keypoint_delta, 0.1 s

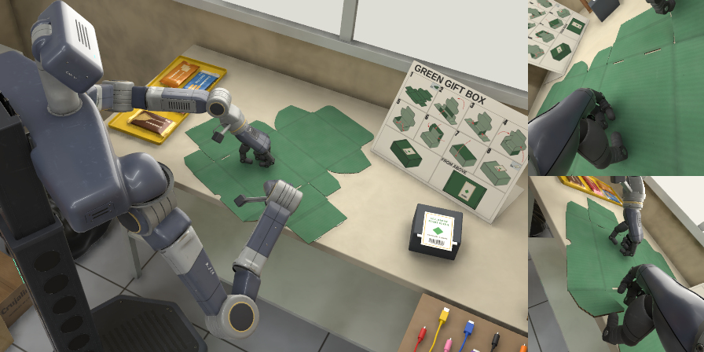R 38 1221 1093, 0 99 12, -8 -12 99, 21, tips 16 21 105, 17 71 108, 6 43 74, -10 40 66, -22 39 59. L -3 1269 1312, 1 100 0, -97 1 26, 10, tips 16 -28 102, 19 -64 103, 6 -43 72, -10 -41 64, -21 -39 58. Base. Camera 1263, 1 71 71, 100 -2 0

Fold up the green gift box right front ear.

R488486517498500504499501494t504505499i500500500m500500500r500500500l500500500 L499515500488500502504500497t501505504i499494504m500500501r500500501l500500500 B500500500
